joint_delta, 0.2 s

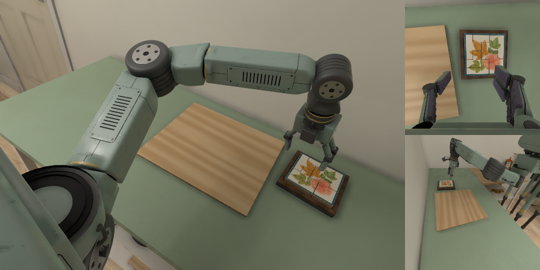R joints -33 109 81 96 81 87 -69, 762 -177 129, 24 -7 -97, 5 -99 9, 88. Torso joints 572. Base. Camera 219 -235 581, 59 44 -68, 66 -75 9

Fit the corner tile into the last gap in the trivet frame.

R432508446608546459444532 T499
